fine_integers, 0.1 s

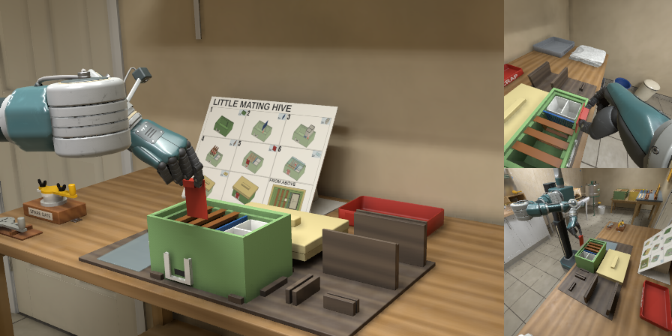R 458 -369 228, 47 -4 -88, -2 -100 4, 12, tips 15 29 124, 15 67 125, 7 45 63, -10 43 56, -22 42 51. Base. Camera -405 -1173 553, 77 59 -25, 60 -80 -4
45772,-36899,22849,30081,-97,7598,1172,1524,2905,12386,1536,6665,12483,672,4488,6287,-994,4253,5590,-2182,4155,5124,0,0,0

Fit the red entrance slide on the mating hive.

44661,-32354,21378,30156,-114,7439,0,1639,4376,11984,1725,5213,12061,673,4489,6279,-1004,4276,5557,-2116,4066,5200,14,-7,-1
